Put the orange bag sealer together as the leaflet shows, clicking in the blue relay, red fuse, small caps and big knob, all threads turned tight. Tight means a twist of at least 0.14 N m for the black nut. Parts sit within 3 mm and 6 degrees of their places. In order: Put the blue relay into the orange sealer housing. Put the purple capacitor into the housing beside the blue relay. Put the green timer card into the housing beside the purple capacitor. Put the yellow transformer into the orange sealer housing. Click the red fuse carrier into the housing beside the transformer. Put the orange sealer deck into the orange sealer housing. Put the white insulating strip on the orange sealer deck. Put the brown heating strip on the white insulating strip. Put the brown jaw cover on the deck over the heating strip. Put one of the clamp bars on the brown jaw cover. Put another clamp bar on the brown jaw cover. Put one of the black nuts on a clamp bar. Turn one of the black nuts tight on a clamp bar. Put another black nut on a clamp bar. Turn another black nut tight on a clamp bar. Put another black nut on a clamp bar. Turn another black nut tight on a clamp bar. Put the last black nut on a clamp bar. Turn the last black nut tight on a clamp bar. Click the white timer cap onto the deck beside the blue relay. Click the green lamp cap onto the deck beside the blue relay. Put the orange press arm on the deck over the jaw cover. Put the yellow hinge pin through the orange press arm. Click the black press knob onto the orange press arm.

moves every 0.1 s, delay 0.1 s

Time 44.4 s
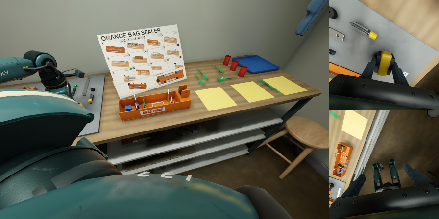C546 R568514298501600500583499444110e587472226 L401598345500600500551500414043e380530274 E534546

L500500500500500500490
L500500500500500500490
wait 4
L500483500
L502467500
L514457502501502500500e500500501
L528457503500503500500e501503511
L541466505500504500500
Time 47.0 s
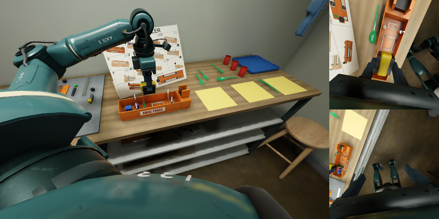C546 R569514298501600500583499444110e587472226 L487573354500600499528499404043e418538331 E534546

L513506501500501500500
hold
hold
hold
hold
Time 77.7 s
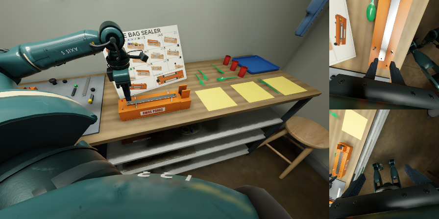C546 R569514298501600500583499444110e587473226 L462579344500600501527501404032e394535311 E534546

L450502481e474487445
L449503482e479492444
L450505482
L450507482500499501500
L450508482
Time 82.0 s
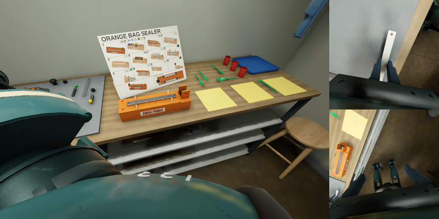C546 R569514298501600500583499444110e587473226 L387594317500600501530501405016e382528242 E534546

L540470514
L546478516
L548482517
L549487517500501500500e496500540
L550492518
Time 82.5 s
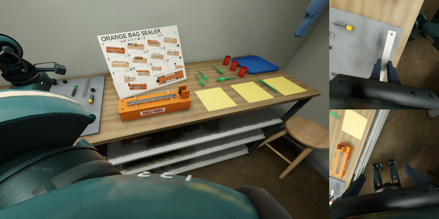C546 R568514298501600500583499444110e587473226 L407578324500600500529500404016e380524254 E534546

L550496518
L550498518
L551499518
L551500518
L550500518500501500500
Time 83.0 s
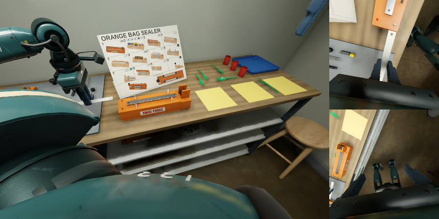C546 R568514298501600500583499444110e587472226 L434575334500600500528500404016e381525280 E534546

L550500519
L550500518
L551499518501501499500
L551499518
L551499518e543518546
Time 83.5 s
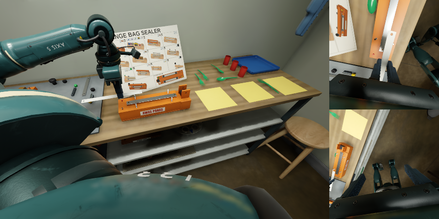C546 R568514298501600500583499444110e587472226 L461575343500600500527500404016e395535311 E534546

L551500519
L550501519
L547507517
L542513514
L526520508
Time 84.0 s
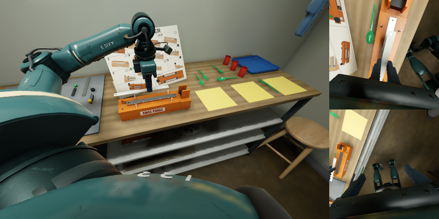C546 R568514298501600500583499444110e587473226 L485575352500600500527500404016e419543332 E534546

L509522503
L500515501500501499500
hold
hold
hold
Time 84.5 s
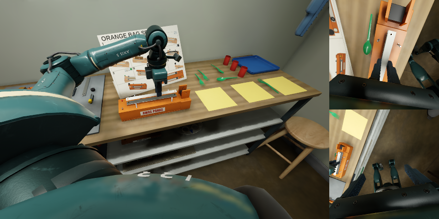C546 R568514298501600500583499444110e587473226 L494584355500600500526500403016e424547334 E534546

L500503499
L500507499
hold
hold
L500500500
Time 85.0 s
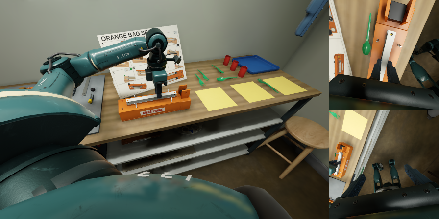C546 R569514298501600500583499444110e587473226 L494585355500600500526500403016e424547334 E534546

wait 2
L500502500
L500504500
L500505500
L500505500
L500505500
L500505500
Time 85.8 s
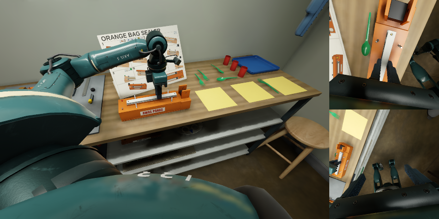C546 R569514298501600500583499444110e587473226 L494587355500600500526500403016e423548333 E534546

L500505500
L500505500
hold
L500500500
hold
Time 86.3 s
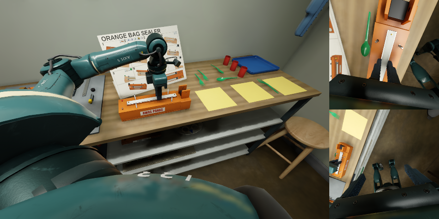C546 R568514298501600500583499444110e587473226 L494589355500600500526500403016e423548333 E534546

hold
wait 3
L500500500500500500510
L500500500500500500508
hold
hold
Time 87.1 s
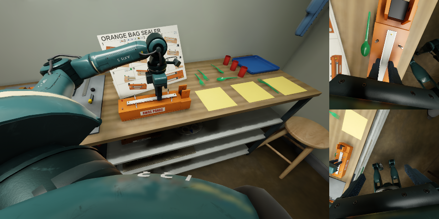C546 R569514298501600500583499444110e587473226 L494588355500600500526500403024e423548333 E534546

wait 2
L499488500500498500500
L497478500500494500500
L491477498500488500500
L485484497500484500500
L480490497500481500500
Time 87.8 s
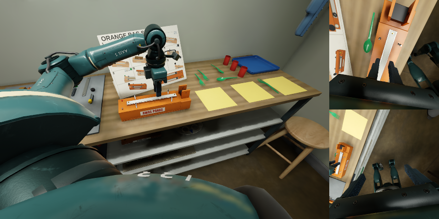C546 R568514298501600500583499444110e587473226 L492582355500600500534500406024e422546333 E534546

L478495496500480500489
L476498495500481500500
L476499495500481500500
L477499496500481500500
L477500496499481500500
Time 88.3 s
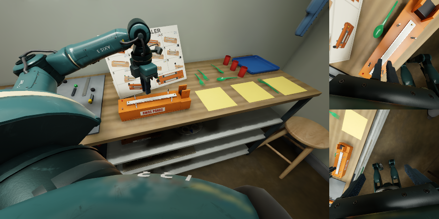C546 R569514298501600500583499444110e587473226 L481579352501600501565500424013e412543327 E534546

L476501496499481500500
L476501496500481500500
L476500496500481500500
L477500496500481500500
L477500496500481500500
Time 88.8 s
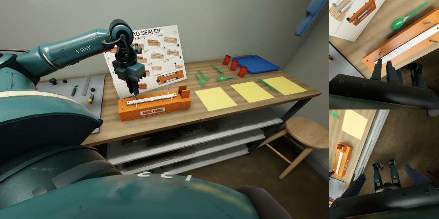C546 R569514298501600500583499444110e587473226 L468579350501600500587499451013e401539319 E534546

L476501495500481501500
L476501495500481501500
L476500496500480500500
L477500496500480500500
L477500495500481500500
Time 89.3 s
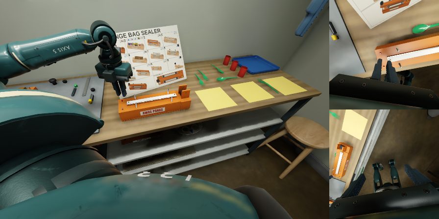C546 R569514298501600500583499444110e587473226 L456579348500600501599500484013e392533308 E534546

L477501495500481500500
L476501496500481500500
L476501496500481500500e490492478
L476500496500481500500e491495479
L477500496500481500500e492493479
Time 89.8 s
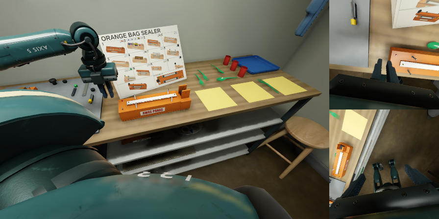C546 R569514298501600500583499444110e587473226 L443579346500600501598500520013e386528296 E534546

L477501496500481500500
L476502496500481500500
L476501496500481500500
L477501496500481500500
L477502496500481500500
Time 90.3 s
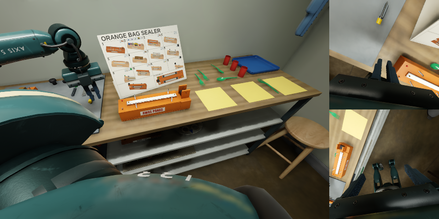C546 R569514298501600500583499444110e587473226 L431580344500600501585499553013e383523285 E534546

L477502496500481500500
L476502496500481501500
L476502496500481501500e498497485
L476502495500480500500e498499484
L477502495500481500500
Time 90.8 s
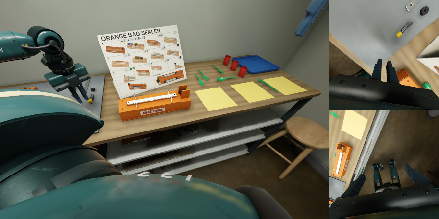C546 R568514298501600500583499444110e587473226 L418581341500600501562500579013e381520276 E534546

L477502496500481500500
L477502496500481500500
L477503496500481500500
L476503496500481500500
L476502496500481500500
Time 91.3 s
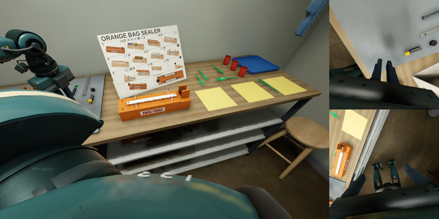C546 R569514298501600500583499444110e587473226 L407582339500600501534499594013e381518268 E534546

L477502496500480500500
L477502496500480500500e500499491
L477503496500481500500e500500492
L476502496500481500500e500500492
L477502495500481501500
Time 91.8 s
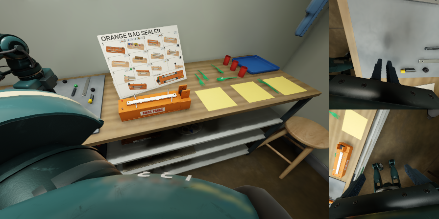C546 R568514298501600500583499444110e587473226 L393584337500600501495499600013e381516263 E534546

L477502496500481501500
L477503496500481500500
L477503496500481500500
L476502496500481500500
L476502495500481500500
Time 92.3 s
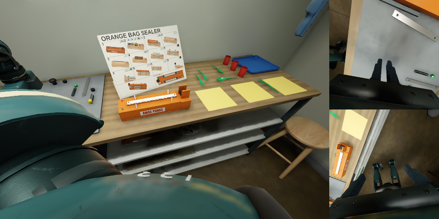C546 R569514298501600500583499444110e587473226 L381585335500600501460500592013e382515260 E534546

L477502495500481500500e500501498
L477502496500481500500e499503499
L476503496500481501500e499503500
L476503496500481501500
L477503496500481500500
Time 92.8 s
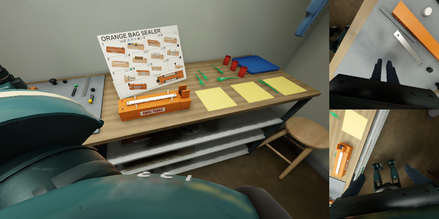C546 R568514298501600500583499444110e587473226 L369586332500600500431500572013e382516260 E534546

L477502496500481500500
L477502496500481500500
L476502496500480500500
L476502496500480500500
L477503496500481501500
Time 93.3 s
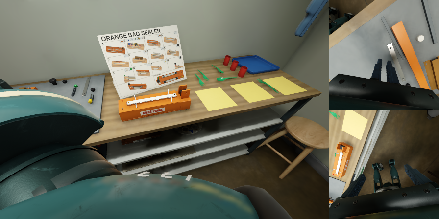C546 R569514298501600500583499444110e587473226 L357587330500600500412500547013e382516261 E534546

L477502496500481501500e499504505
L477502496500481500500e498508505
L477503496500481500500e498507507
L476503496500481500500
L476502496500481501500
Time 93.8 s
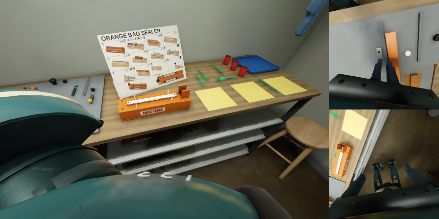C546 R568514298501600500583499444110e587473226 L344589328500600500400500510013e381518264 E534546

L477502496500481501500
L478502496500482500500
L480502496500484500500
L488501498500490500500
hold
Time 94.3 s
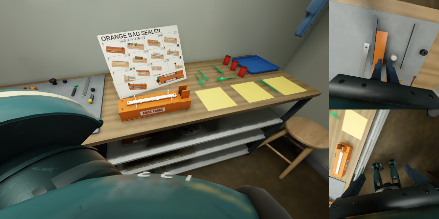C546 R569514298501600500583499444110e587473226 L332590326501600500403501477013e381521270 E534546

hold
L500500500
hold
B499503500
B498509500
B496516500
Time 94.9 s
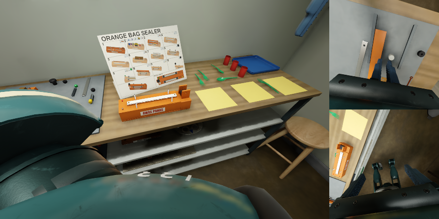C546 R568514298501600500583499444110e587473226 L331590326500600500404500474013e381521271 E534546

B494521500
B493526500
B492530500
B492534500
B491536500
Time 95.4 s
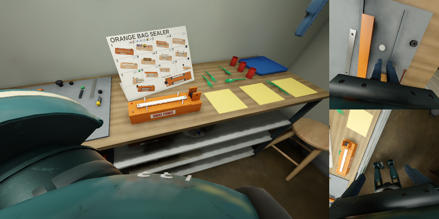C546 R568514298501600500583499444110e588473225 L331590326500600500404500474013e382521270 E534546

B491536500
B491536500
B491534501
B492531501
B493526500
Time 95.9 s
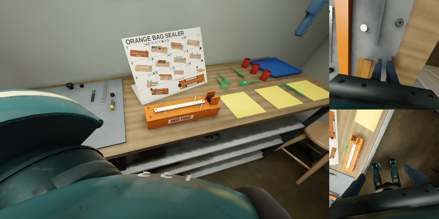C546 R569514298501600500583499444110e589473225 L331590325500600500404500474013e382521270 E534546

B494521500
B496516500
B498510500
hold
hold
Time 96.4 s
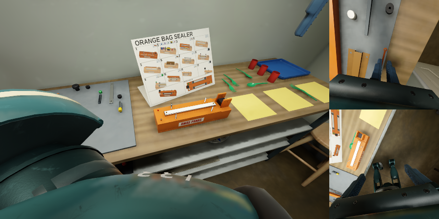C546 R569514298501600500583499444110e587473226 L331590326500600500404500474013e381521271 E534546

hold
hold
hold
hold
L500502500
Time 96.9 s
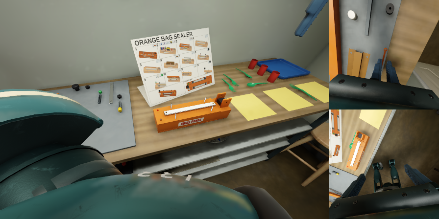C546 R569514298501600500583499444110e587473226 L331590326500600500404500474013e381521271 E534546

L500512500
L501522500
L501524500
L501521501
L500517500
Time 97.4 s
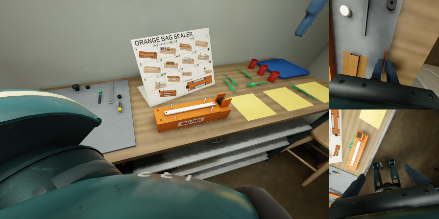C546 R569514298501600500583499444110e587473226 L331598326500600500404500474013e380524271 E534546

L500513500
L500507500
hold
hold
hold
hold
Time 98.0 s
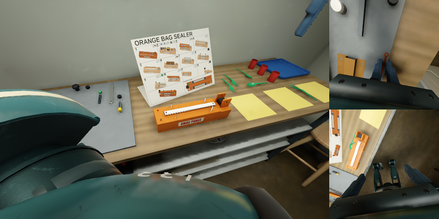C546 R569514298501600500583499444110e587473226 L331603326500600500404500474013e380526272 E534546

L500501500
hold
L500502500
hold
L500502500
L500501500500500500495
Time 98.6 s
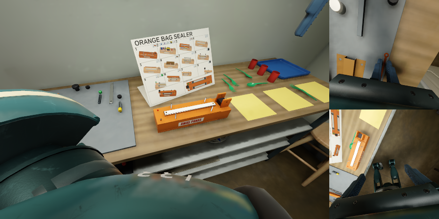C546 R568514298501600500583499444110e587473226 L331604326500600500404500474013e380527273 E534546

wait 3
L500501500
hold
hold
L500502496
L500502492
L497502488500503500500
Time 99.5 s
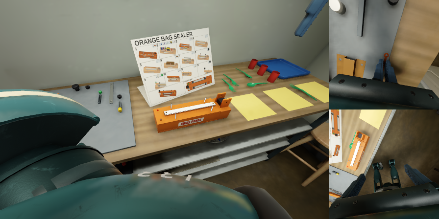C546 R568514298501600500583499444110e587473226 L331604325500600500404500474007e380527272 E534546

L492502487500506500500
L489502487499509500500
L488502488499509500500
L489502490500507500500
L492502493500505500500
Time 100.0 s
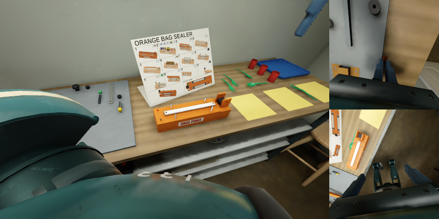C546 R568514298501600500583499444110e587473226 L327604319500600500401500484007e379527269 E534546

L496502497
hold
hold
hold
hold
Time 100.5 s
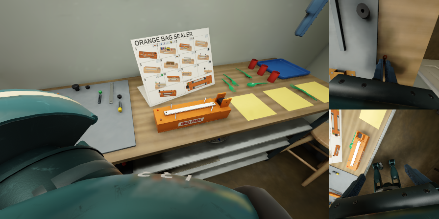C546 R569514298501600500583499444110e587473226 L325604317500600500401500488007e379528269 E534546

L500499500
L500499500500501500492
hold
L500500500500500500500
hold
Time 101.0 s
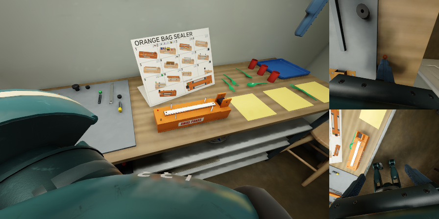C546 R569514298501600500583499444110e587473226 L325604317500600500401500489000e379528269 E534546

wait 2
L501500500
L502500501 B498501500
L505500501 B496503500
L507500502 B494505500
L509500502 B493507500
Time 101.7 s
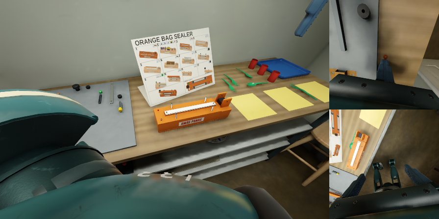C546 R568514298501600500583499444110e587473226 L326604317500600500401500489000e379527268 E534546

L511500503 B491508500
L513500503 B490509500
L515500504 B488510500
L515500504 B488510500
L515501504e500497495 B488510500
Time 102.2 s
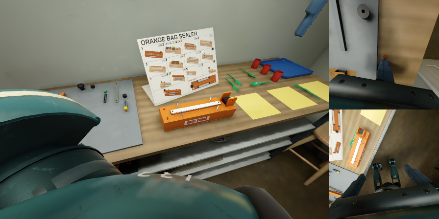C546 R568514298501600500583499444110e587473226 L333604319500600500401500489000e380524266 E534546

L515500504e500498495 B489510500
L514500504 B489509500
L513500503 B490509500
L512500503 B491508500
L510500503 B493506500
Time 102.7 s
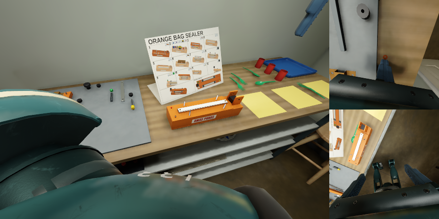C546 R568514298501600500583499444110e587473226 L340604321500600500401500489000e380521263 E534546

L507500502 B494504500
L504499501 B496503500
hold
hold
L501500500
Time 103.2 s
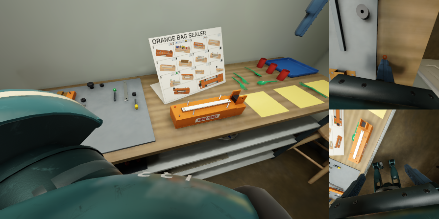C546 R569514298501600500583499444110e587473226 L343604322500600500401500489000e381520263 E534546

hold
hold
hold
hold
L498500503500493500514
L497501506500487500500
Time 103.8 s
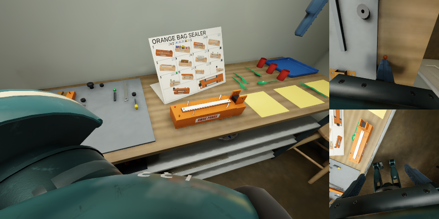C546 R568514298501600500583499444110e587473226 L343604322500600500401500489000e381520263 E534546

L498503506500490500500
L499503502
L500503500
L500502500
hold
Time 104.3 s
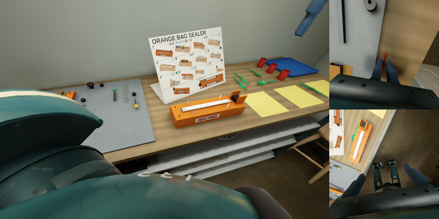C546 R569514298501600500583499444110e587473226 L342605324500600500403500477014e380521265 E534546

hold
hold
L500501500
hold
L500502500
hold
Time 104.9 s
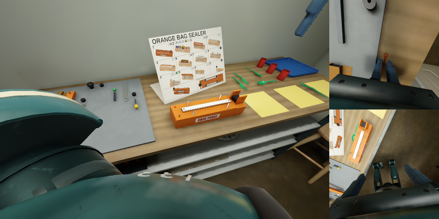C546 R569514298501600500583499444110e587473226 L342606324500600500403500477014e380521266 E534546

L500502500
hold
L500501500500500500495
hold
hold
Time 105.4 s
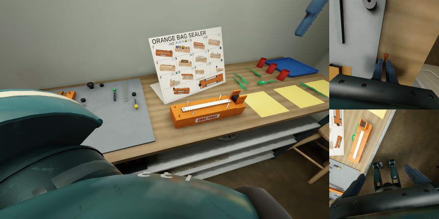C546 R568514298501600500583499444110e587473226 L342606324500600500403500477008e380521266 E534546

hold
L500502497
L500502492
L497502485499503500500
L490501480499508500500
L484502480500511500500
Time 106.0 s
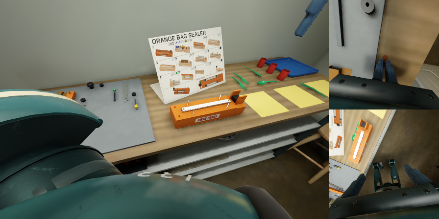C546 R568514298501600500583499444110e587473226 L342606321500600500402500478008e380521264 E534546

L481502481500513500500
L480502482500513500500
L479502484500513500500
L478502485499513500500
L477501486499513500500
